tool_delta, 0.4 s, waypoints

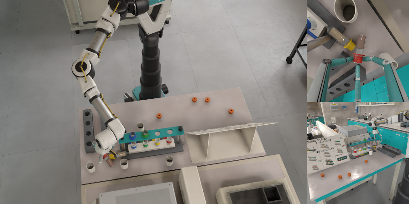R -266 1565 715, -20 96 20, -89 -9 -44, 26, tips 0 -21 199, 18 12 199, -14 8 199. Base. Camera 1624, 1 83 56, 100 -1 0

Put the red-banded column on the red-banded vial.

R505516433509527500496t500502500i498498499m499500501 B500500500
